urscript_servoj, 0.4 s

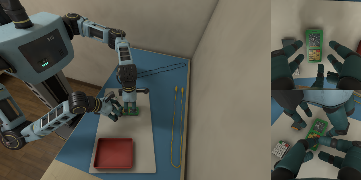R joints 27 23 -32 114 -137 74 -95, 518 -22 68, 46 57 -68, 78 -63 0, 0, tips 1 0 133, 19 12 105, -19 12 105, -19 -13 105. L joints 82 11 -80 67 -103 90 -8, 558 16 66, 8 -4 -100, 44 -90 7, 56, tips 19 36 131, 19 -36 131, -19 -36 131, -19 36 131. Torso joints 632. Base. Camera 715 -296 614, -26 59 -77, 90 43 3
servoj([0.4785, 0.3944, -0.5665, 1.9836, -2.3905, 1.2969, -1.6625]) # right
rq_move(255) # right
set_thumb([0.001, 0.000, 0.133]) # right
set_index([0.019, 0.012, 0.105]) # right
set_middle([-0.019, 0.012, 0.105]) # right
set_ring([-0.019, -0.013, 0.105]) # right
servoj([1.4352, 0.1850, -1.4023, 1.1752, -1.7979, 1.5715, -0.1455]) # left
rq_move(126) # left
set_thumb([0.019, 0.036, 0.131]) # left
set_index([0.019, -0.036, 0.131]) # left
set_middle([-0.019, -0.036, 0.131]) # left
set_ring([-0.019, 0.036, 0.131]) # left
set_torso([0.632])
set_base([0.000, 0.000, 0.0000])

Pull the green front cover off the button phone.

servoj([0.4376, 0.3710, -0.6009, 1.9774, -2.4545, 1.2587, -1.6481]) # right
set_thumb([0.001, 0.001, 0.133]) # right
set_middle([-0.019, 0.013, 0.106]) # right
set_ring([-0.019, -0.013, 0.106]) # right
servoj([1.4187, 0.1083, -1.4233, 1.0274, -1.7742, 1.6014, -0.2115]) # left
set_index([0.019, -0.037, 0.132]) # left
set_middle([-0.019, -0.037, 0.132]) # left
set_ring([-0.019, 0.037, 0.132]) # left
